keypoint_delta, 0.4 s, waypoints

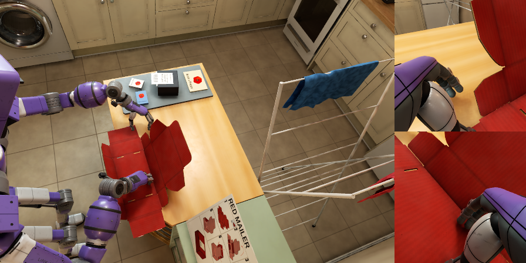R -132 1166 400, 2 100 2, 74 -3 67, 62, tips 15 8 125, 21 85 126, 4 85 126, -12 86 122. L -150 1145 681, 7 85 -52, -99 0 -14, 62, tips 15 -8 125, 21 -85 125, 4 -85 125, -13 -86 122. Base. Camera 1986, 10 86 51, 99 -11 0

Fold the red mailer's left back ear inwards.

R500512500498501496503501503t500499500i500500500m500500500r500500500 L512501458475499509486502491t500501500i500500500m499500500r500500500
